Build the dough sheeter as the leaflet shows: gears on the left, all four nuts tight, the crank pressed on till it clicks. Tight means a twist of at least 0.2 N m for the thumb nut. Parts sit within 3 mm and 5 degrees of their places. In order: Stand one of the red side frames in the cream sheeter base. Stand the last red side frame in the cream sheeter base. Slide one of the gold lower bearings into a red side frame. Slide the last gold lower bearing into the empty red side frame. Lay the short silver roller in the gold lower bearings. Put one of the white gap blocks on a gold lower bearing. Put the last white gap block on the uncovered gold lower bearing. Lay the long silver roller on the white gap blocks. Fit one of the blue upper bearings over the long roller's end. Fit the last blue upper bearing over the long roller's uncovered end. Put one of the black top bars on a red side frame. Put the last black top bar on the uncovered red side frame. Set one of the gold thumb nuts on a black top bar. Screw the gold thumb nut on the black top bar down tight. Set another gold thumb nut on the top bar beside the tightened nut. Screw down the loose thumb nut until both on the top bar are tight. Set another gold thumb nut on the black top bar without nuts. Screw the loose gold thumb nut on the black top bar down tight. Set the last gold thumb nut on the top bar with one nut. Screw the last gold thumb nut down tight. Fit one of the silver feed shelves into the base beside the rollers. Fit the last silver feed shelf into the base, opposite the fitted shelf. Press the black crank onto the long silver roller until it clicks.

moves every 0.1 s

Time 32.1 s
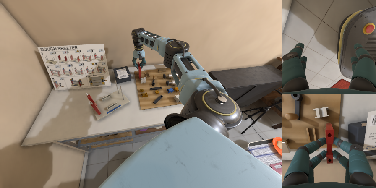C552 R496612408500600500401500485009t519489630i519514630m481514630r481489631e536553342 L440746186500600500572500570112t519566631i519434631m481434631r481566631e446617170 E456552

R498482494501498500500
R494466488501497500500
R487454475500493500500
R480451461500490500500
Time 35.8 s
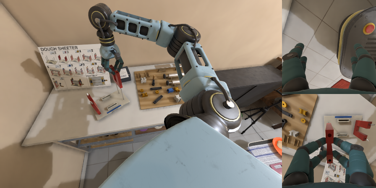C552 R464578351499600499420498441009t519489630i519514630m481514630r481489630e539540342 L440746186500600500572500570112t519566631i519434631m481434631r481566631e446617170 E456552

hold
R500513499
R500527499
R500542499e503513502
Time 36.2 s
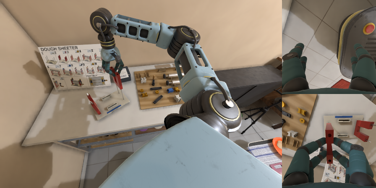C552 R464581351498600499419498441009t519489630i519514630m481514630r481489630e539541342 L440746187500600500572500570112t519566631i519434631m481434631r481566631e445617171 E456552

R501550499t500522488i500467480m500468480e504515502
R501565500e505519502
R501555502
R501545499
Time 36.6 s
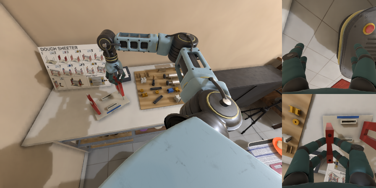C552 R464600351499600499420498441009t519489630i519514630m481514630r481489630e541546342 L440746186500600500572500570112t519566631i519434631m481434631r481566631e445617170 E456552

R501539498
R500530499
R501522499
R501512499
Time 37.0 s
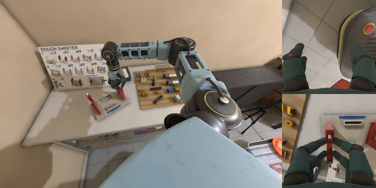C552 R464610351499600499420498441009t519489630i519514630m481514630r481489630e541550343 L440746186500600500572500570112t519566631i519434631m481434631r481566631e446617170 E456552

R501505499
R500501499
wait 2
R500500499t500517492i500474487m500475487r500525486
Rt500506498i500491497m500491497r500509497
Rt500499500i500501500m500501500r500499500
R501498499t500497500i500503500m500503500r500497500
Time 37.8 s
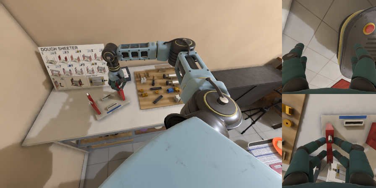C552 R464611351498600499420498441013t519487630i519516631m481516631r481487631e541551343 L440746187500600500572500570112t519566631i519434631m481434631r481566631e446617171 E456552

R501485499t500495500i500504500m500504500r500495500
R502469500500499500500
R508453500500494500500t500497500i500501500m500501500r500496500
R518449500500488500500t500494500i500504500m500504500r500493500
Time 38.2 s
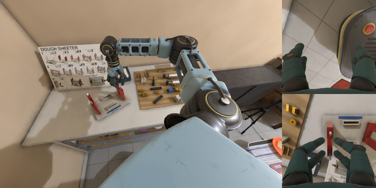C552 R465601351498600499421498438020t519482630i519519631m481519631r481482631e542549343 L440746186500600500572500570112t519566631i519434631m481434631r481566631e446617171 E456552

R535470501500476499500
R550497502501465499500t500495500i500504500
R560521503501457499500m500502500
R564533503501453499500t500499500r500499500
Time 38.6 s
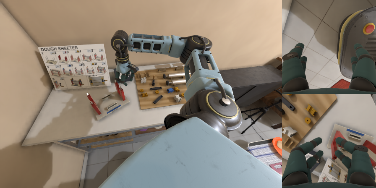C552 R480600352499600500448499414030t519477630i519523631m481523631r481477631e554548341 L440746186500600500572500570112t519566631i519434631m481434631r481566631e446617171 E456552

R564537503500451499500t500500501
R563539502500451499500t500500501
R556542502501453499500
R548546501501457499500
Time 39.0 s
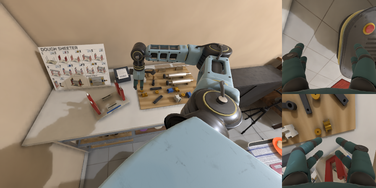C552 R497611353499600499492499400030t519477631i519524631m481523631r481477631e571552334 L440746186500600500572500570112t519566631i519434631m481434631r481566631e445617171 E456552

R534545500501467499500
R521542500501478499500
R510529499
R504516499500495500500
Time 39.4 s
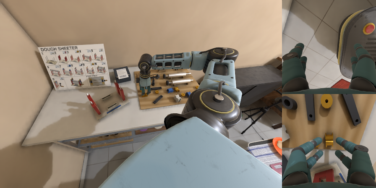C552 R506625353500600500522500402030t519477631i519524631m481523631r481477631e577554331 L440746186500600500572500570112t519566631i519434631m481434631r481566631e445617171 E456552

hold
hold
hold
hold
R500508499501499500500
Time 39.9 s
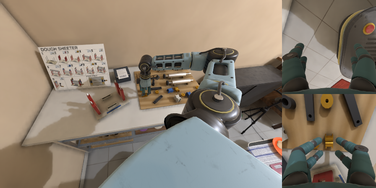C552 R506626353500600500523500403030t519477631i519524631m481523631r481477631e577554331 L440746186500600500572500570112t519566631i519434631m481434631r481566631e445617171 E456552

R500516499
R500521498
R500519499t500501500r500501500
R500513499t500505499i500494499m500495499r500506499
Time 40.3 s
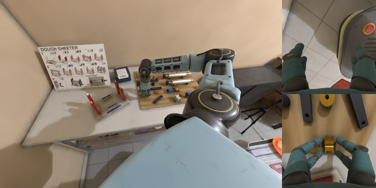C552 R506632353500600500524500403030t519477631i519523631m481523631r481477631e576555331 L440746186500600500572500570112t519566631i519434631m481434631r481566631e445617171 E456552

Rt500505500i500496500m500496500r500504500
R500502499t500505500i500496500r500504500
Rt500504501i500497501m500497501r500504501
Rt500505500i500496500m500496500
